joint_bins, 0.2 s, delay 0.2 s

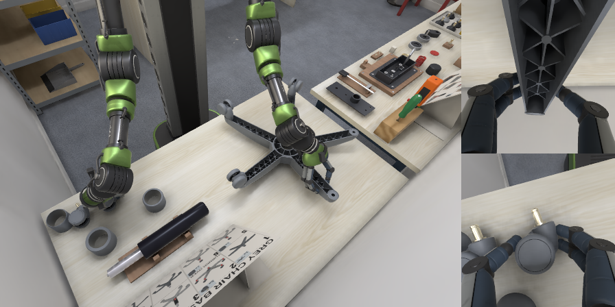R joints 21 21 58 -45 -82 -114, 469 -474 31, -37 -2 -93, -5 100 0, 47, tips 0 -32 146, 12 32 147, -12 33 147. L joints -11 29 46 -58 -60 -41, 750 196 69, 64 1 -77, 0 100 2, 33, tips 0 25 146, 12 -25 147, -12 -25 147. Torso joints 656. Base. Camera 967 -295 855, -49 28 -83, 44 90 4

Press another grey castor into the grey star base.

128 128 129 128 128 128 59 128 134 125 128 123 126 128 122 126 127 128 129 128 127 128 30 128 114 122 128 138 124 128 137 125 128 128 128 128
